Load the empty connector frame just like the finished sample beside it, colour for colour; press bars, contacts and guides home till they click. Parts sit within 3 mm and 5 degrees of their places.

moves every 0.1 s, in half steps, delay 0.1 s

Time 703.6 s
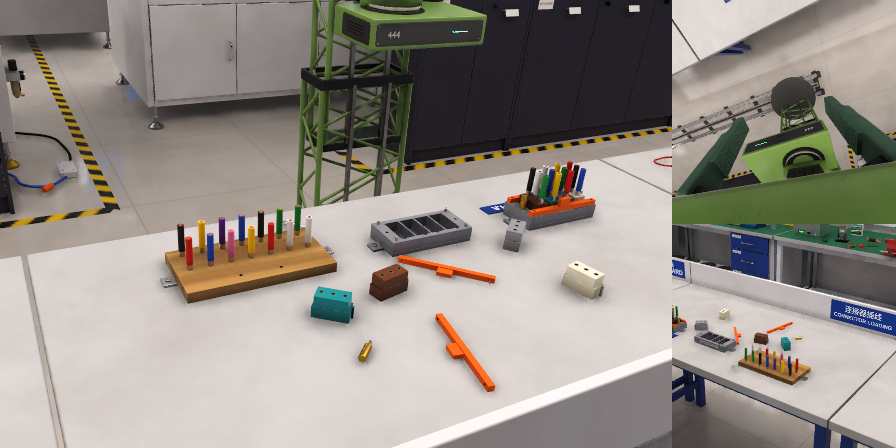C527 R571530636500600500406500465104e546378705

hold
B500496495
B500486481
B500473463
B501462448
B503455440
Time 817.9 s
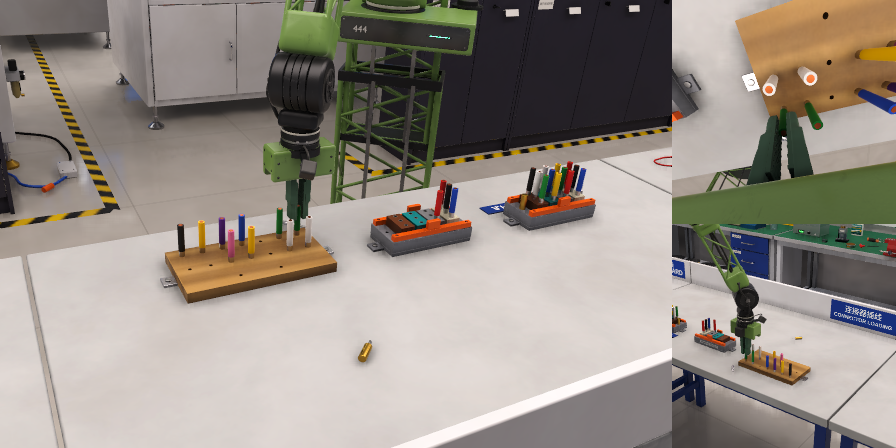C527 R492635508500600500411500454009e507474568

hold
R500484500
R504464502
R520440504
R541430509
R576450516
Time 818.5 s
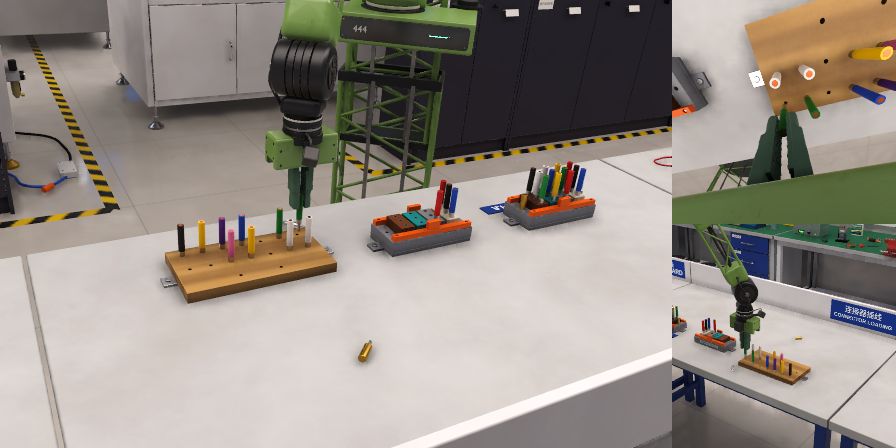C527 R494628508500600500411500454009e508468571

R604480520
R624498522
R633498527
R635498527
R632502525
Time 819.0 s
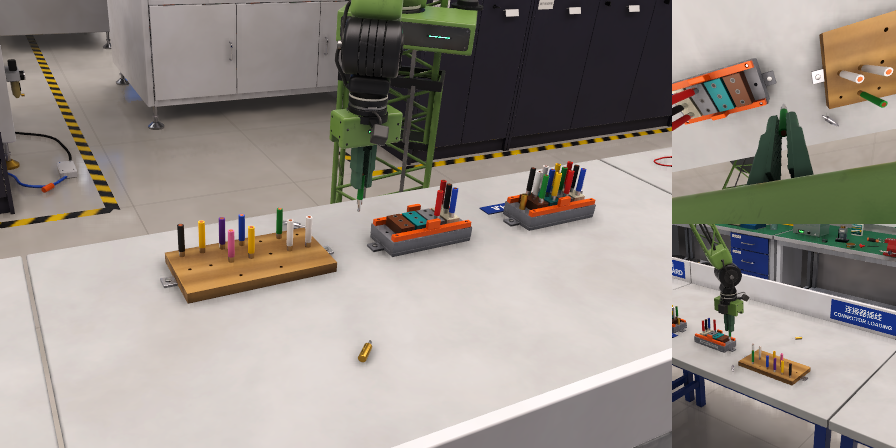C527 R526621515500600499411500454009e534458573

R616502523
R594500520
R559504511
R531508506
R508510501
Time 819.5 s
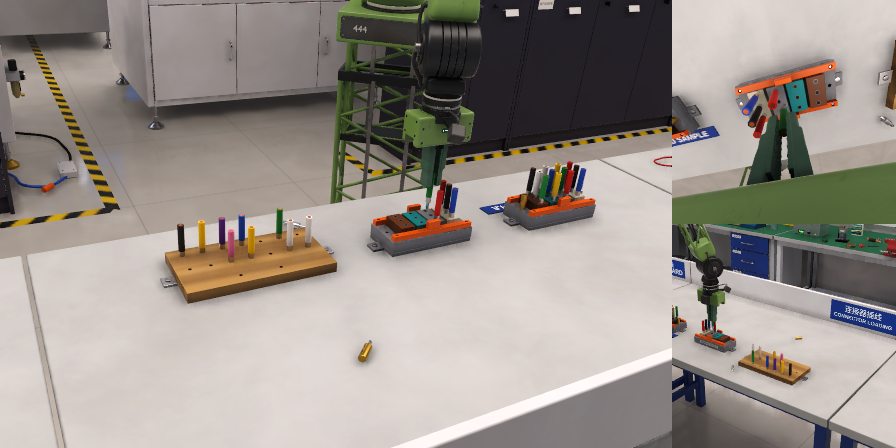C527 R551622520500600500411500454009e549456574

R502508502
R500504500
hold
hold
hold
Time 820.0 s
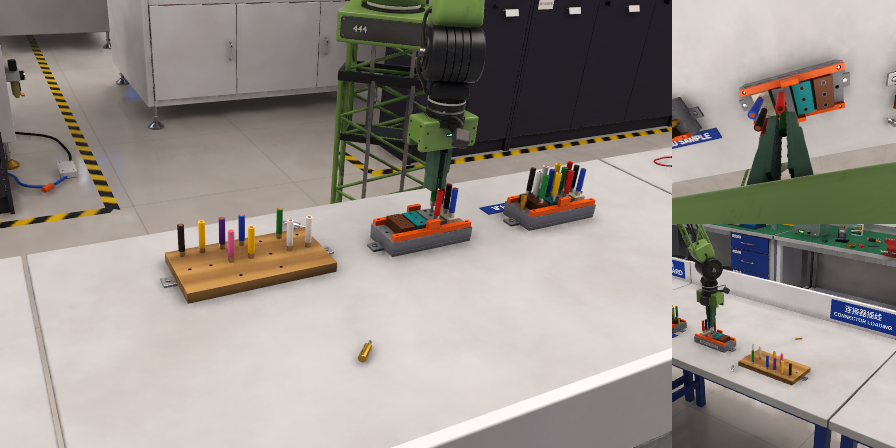C527 R552623520500600500411500454009e549457573

R500502500
R498504500
R498506500
R500506500
R500508500
R500510500
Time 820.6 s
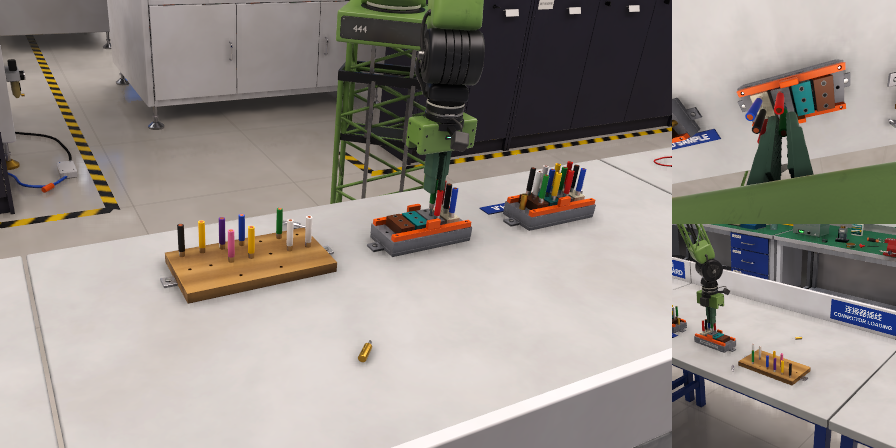C527 R552625520500600500411500454009e549459573

R500510500
R500510500
R500512500
R500516500
R500516500
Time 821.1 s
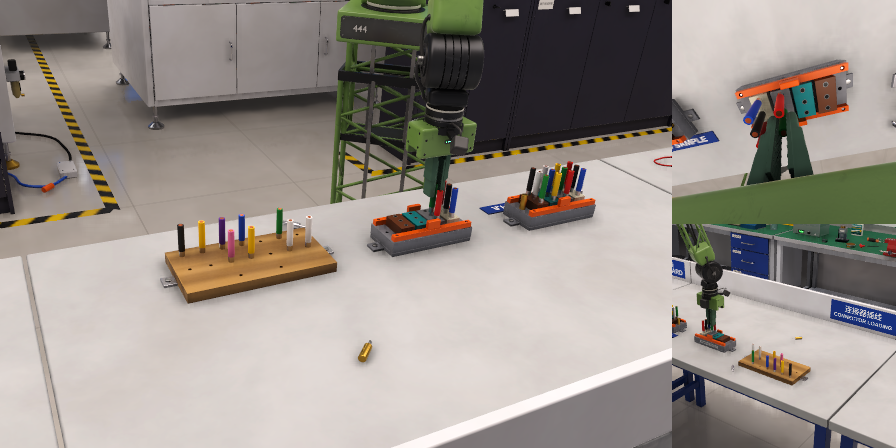C527 R552627520500600500411500454009e549460572

R500514500
R500518500
R500522500
R500522500
hold
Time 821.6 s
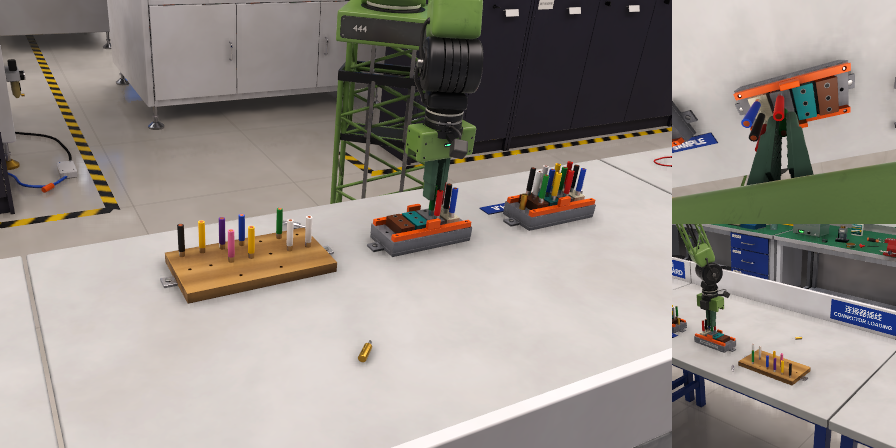C527 R552629520500600500411500454009e549461571

R500514500
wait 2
R500506500
R500502500500500502510
R500500500
R500500500500500500500
hold
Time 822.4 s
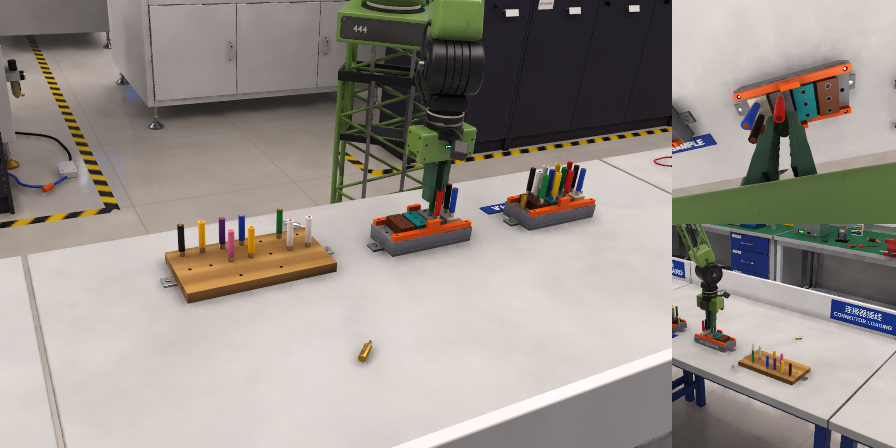C527 R552629520500600500411499454019e550461571

R500498500
R500484500
R498470500
R486460495
R469460486500500500503
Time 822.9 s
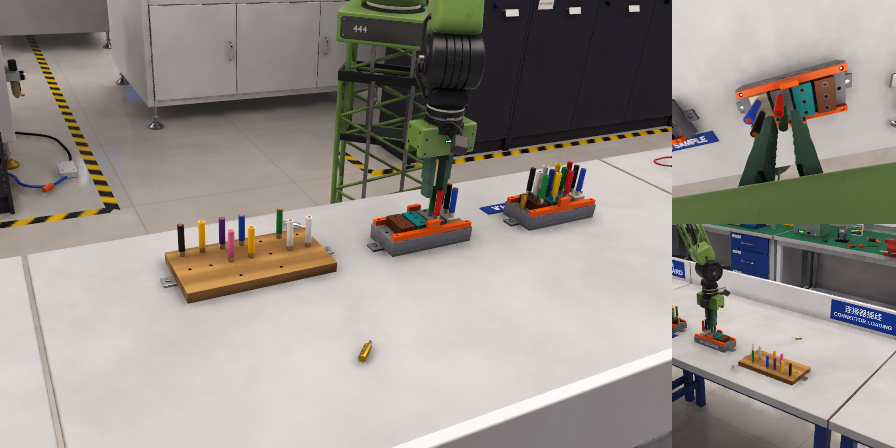C527 R551624520500600500411500454019e549457574

R440474473
R411492461
R388502451
R377500448
R375498446500500500500
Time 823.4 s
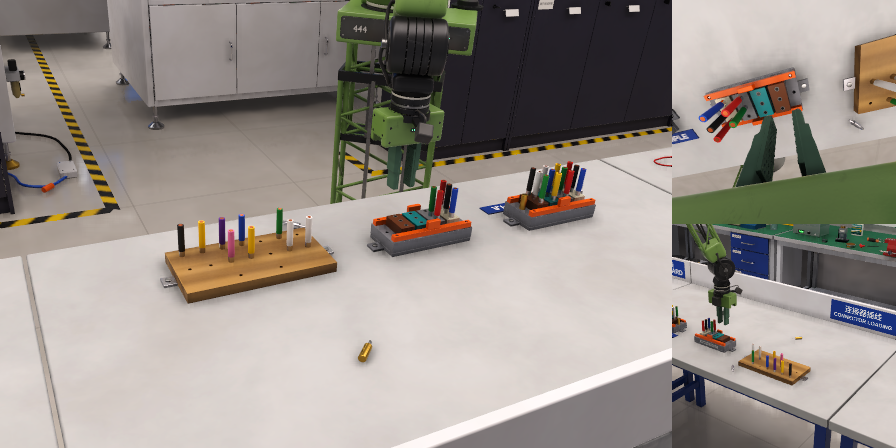C527 R529620510500600500411500454022e531460572

R375500444
R375502446
R375500446
R377502446
R384506449
